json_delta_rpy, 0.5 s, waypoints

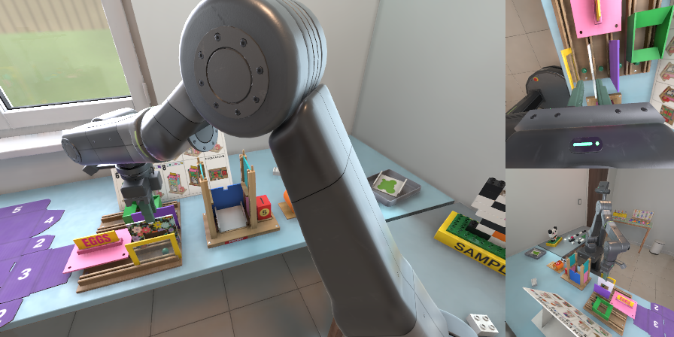R 505 379 905, 0 3 -100, 100 -7 0, 23. Base. Camera 21 242 1303, 81 -22 -54, -29 -96 -3

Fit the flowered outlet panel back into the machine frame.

{"arm": {"position": {"x": 8.7, "y": 7.3, "z": -1.9}, "rotation": {"roll": -1.4, "pitch": 0.2, "yaw": 3.9}}, "base": {"forward": -0.2, "left": 0.2, "turn_left": 0.0}}
